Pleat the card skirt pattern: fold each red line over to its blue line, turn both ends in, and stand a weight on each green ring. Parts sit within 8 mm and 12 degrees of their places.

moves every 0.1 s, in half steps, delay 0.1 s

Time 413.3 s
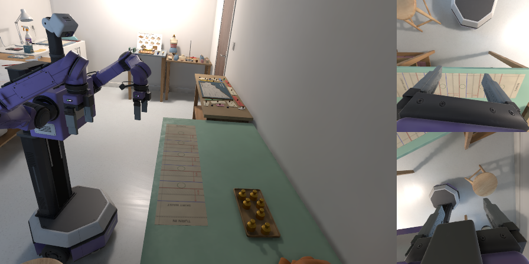C527 R402603447500600500489500401094e334590422 L438623530500600500511500599094e404573607

hold
B500500503
B500500512
B500500526
R503500503 L501500504 B500500540
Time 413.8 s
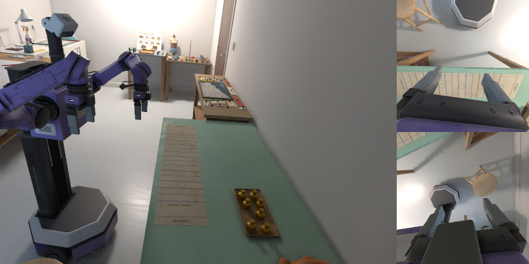C527 R404603449500600500491500400094e336590422 L438623532500600500509500600094e403573608

B500500551
B500500561
B500500569
R500498503 B500500575
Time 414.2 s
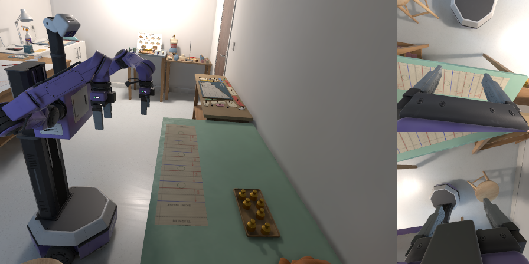C527 R420603463500600500506500400094e354590425 L440623551500600500494500600094e395573619

L500500503 B500500578
B500500580
B500500580
B500500578
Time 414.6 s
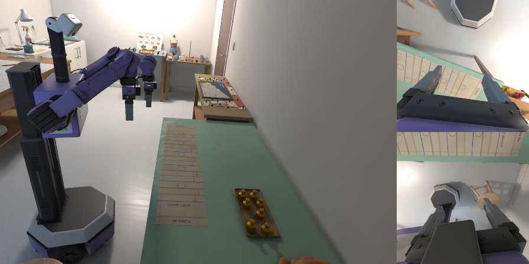C527 R437603488500600500529500404094e381590436 L438623578500600500471500596094e379573633

R500500500 B500500573
B500500565
B500500556
R499500499 B500500545
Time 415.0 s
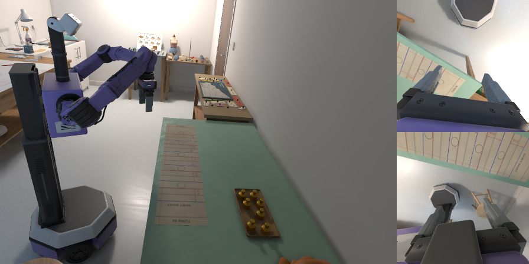C527 R448603513500600500547500412094e405590451 L430623601500600500453500588094e361573644

L500498497 B500500534
R499500496 B500500521
B501500509
R500500494 L502500496 B508500501
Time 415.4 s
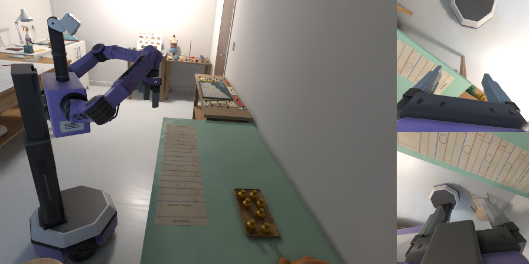C527 R451603524500600500555500416094e415590460 L426623610500600500445500583094e351573647

B519500499
B533500499
B545500500
B555500500
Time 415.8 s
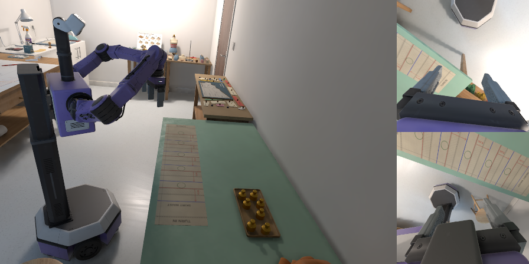C527 R458603528500600500555500416094e421590464 L433622614500600500445500584094e357573651

L503502503 B561500500
B565500500
B567500500
B566500500
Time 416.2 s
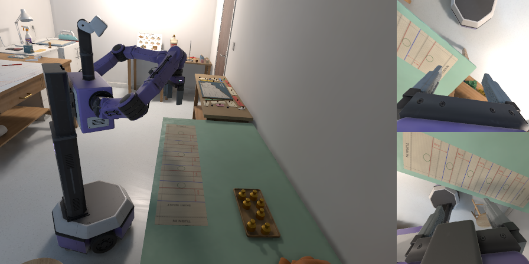C527 R480603542500600500555500416094e441590477 L455623629500600500445500584094e377573664

B561500500
B553500500
B543500500
B532500500
